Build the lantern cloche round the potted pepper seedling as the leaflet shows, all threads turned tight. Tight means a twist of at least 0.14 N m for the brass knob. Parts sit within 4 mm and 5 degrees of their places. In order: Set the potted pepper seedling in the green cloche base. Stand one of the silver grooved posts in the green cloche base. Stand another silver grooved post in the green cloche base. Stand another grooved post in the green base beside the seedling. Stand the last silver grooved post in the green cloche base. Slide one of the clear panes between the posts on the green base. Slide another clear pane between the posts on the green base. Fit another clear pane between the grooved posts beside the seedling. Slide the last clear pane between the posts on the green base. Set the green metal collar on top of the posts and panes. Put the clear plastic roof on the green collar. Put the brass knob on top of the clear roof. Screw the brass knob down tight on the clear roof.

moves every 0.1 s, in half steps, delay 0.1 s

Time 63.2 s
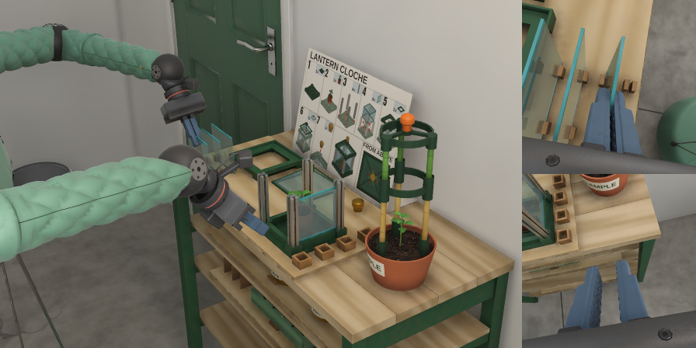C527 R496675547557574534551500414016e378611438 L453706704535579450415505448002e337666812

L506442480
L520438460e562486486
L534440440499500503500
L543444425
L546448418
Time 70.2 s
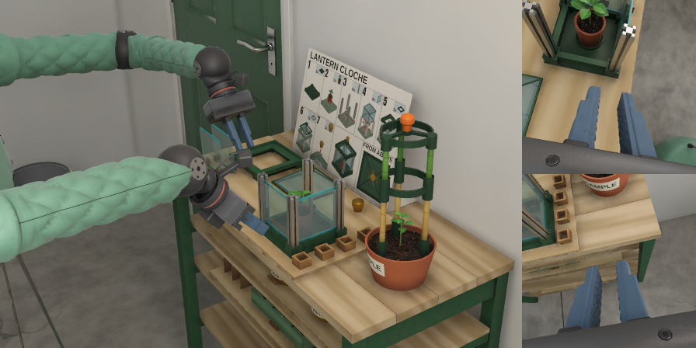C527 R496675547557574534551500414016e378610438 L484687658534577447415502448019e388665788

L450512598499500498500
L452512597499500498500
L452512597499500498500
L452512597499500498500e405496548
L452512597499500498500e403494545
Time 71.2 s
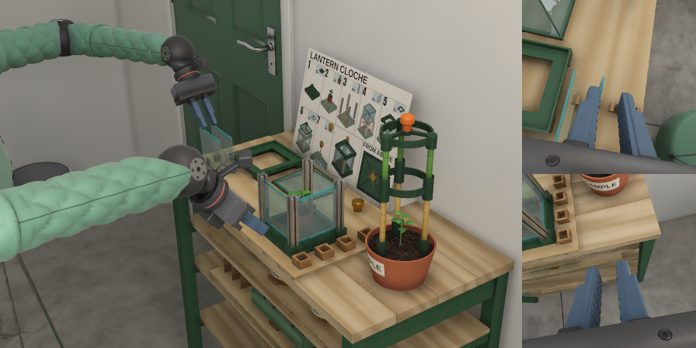C527 R496675547558574534551500414016e378610438 L460694708538575445415504448019e336662813

L483522541
L493522519
L499514503
hold
hold
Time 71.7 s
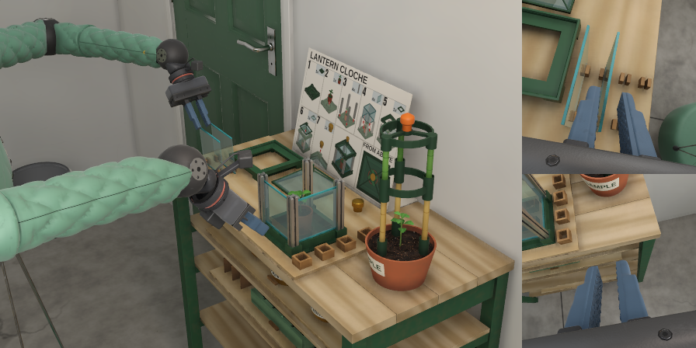C527 R497675547557574534551500414016e378610438 L457699715538575445415504448019e330663814

hold
L501506495
L506516487
L513526478
L516530476499500498500
L514528477
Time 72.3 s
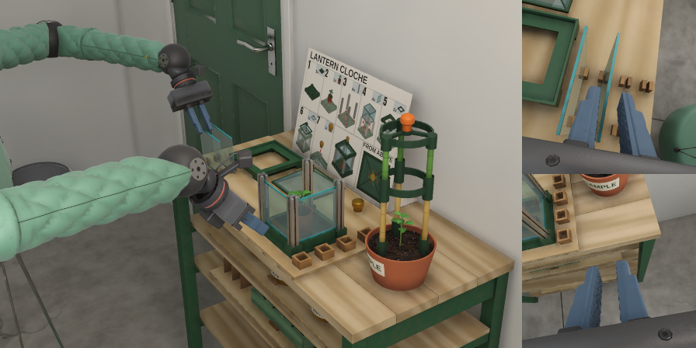C527 R496675547557574534551500414016e378610438 L459704711537575445415504448019e335666812

L508518483
L502508492
hold
hold
L497498502500500500481
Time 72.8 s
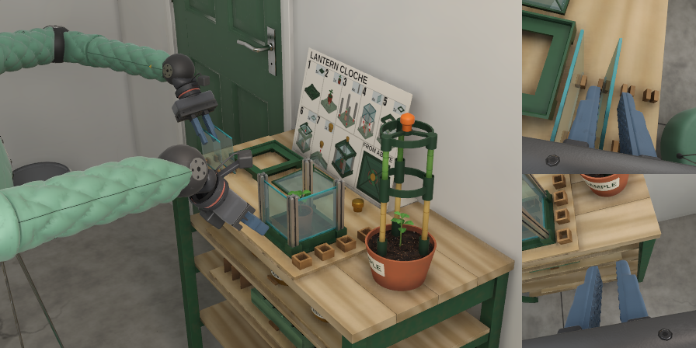C527 R496675547557574534551500414016e378610438 L461707708538574445415504448019e337668811

hold
hold
hold
L497496499
L497482499
L496466498
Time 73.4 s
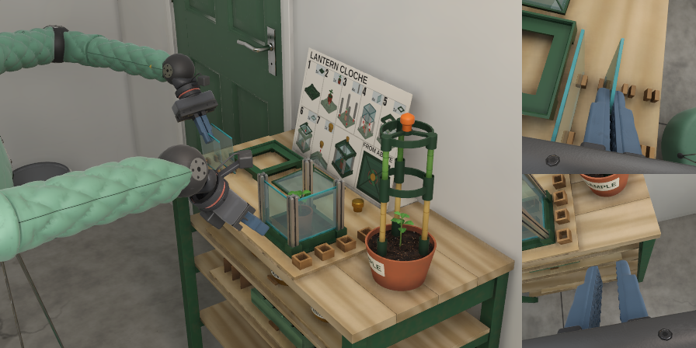C527 R496675547557574534551500414016e378610438 L461707709538574445415505448002e337668811

L502452492
L509444480e535484495
L525442461
L542448442
L555452429501500502500
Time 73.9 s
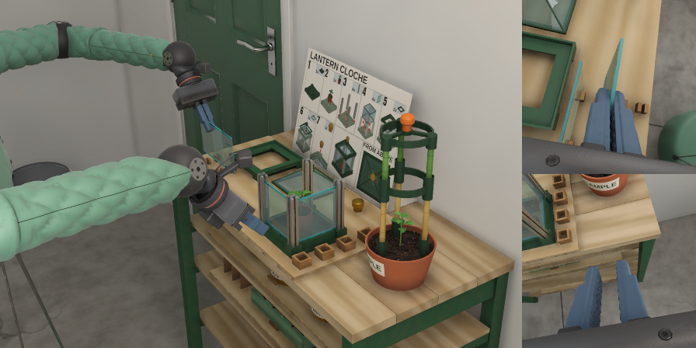C527 R496675547558574534551500414016e378611438 L465695703538574445415504448002e348665809

L559456424
L560458421
L559460424500500500500e604492451
L564458424e607488444
L564460428500500500500e599486444
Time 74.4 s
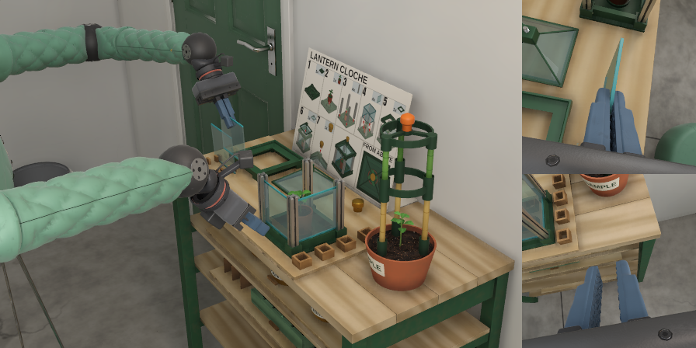C527 R496675547557574534551500414016e378610439 L482685683536575445415503448002e374663798

L564462428501500502500
L564460428
L566458427
L566462427500500500500
L566460424498500501500
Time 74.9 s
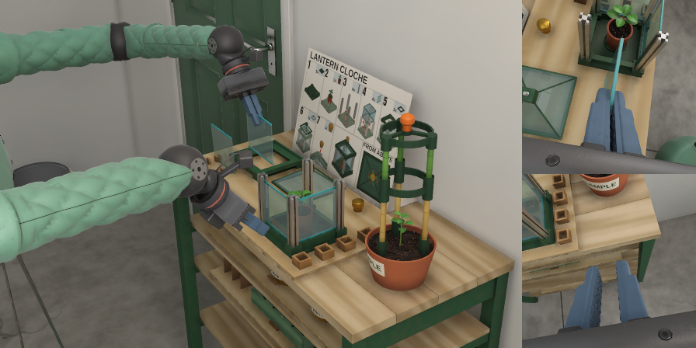C527 R496675547557574534551500414016e378610438 L499675664535576445414502448002e397658782

L566460427
L569460428500500500500
L570462430501500502500
L570468430
L572474433
